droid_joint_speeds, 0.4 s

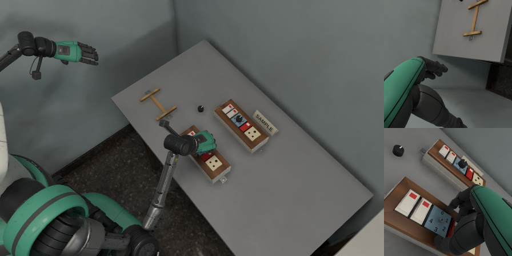R joints 22 26 -5 110 12 -87 25, 536 -302 64, 0 -2 -100, 96 -27 0, 31, tips 15 15 124, 15 78 125, 6 43 73, -10 40 66, -22 39 59. L joints 33 57 -15 119 61 -73 -27, 517 264 182, 34 25 -91, -59 81 0, 96, tips 15 12 123, 21 -106 124, 4 -106 125, -13 -107 122, -28 -104 102. Torso joints 246. Base. Camera 144 -610 1169, 35 31 -88, 60 -80 -5

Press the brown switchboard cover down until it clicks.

[-0.03, -0.01, -0.01, -0.06, -0.02, 0.08, 0.00, 0.61, 0.000, -0.004, -0.001, 0.000, 0.003, 0.000, 0.000, 0.000, 0.000, 0.000, 0.000, -0.003, -0.001, 0.000, -0.003, 0.02, -0.02, -0.02, -0.01, -0.01, -0.01, 0.00, 0.00, 0.000, 0.000, 0.000, 0.000, 0.000, 0.000, 0.000, 0.000, 0.000, 0.000, 0.000, 0.000, 0.000, 0.000, 0.000, -0.001, 0.000, 0.000, 0.000]
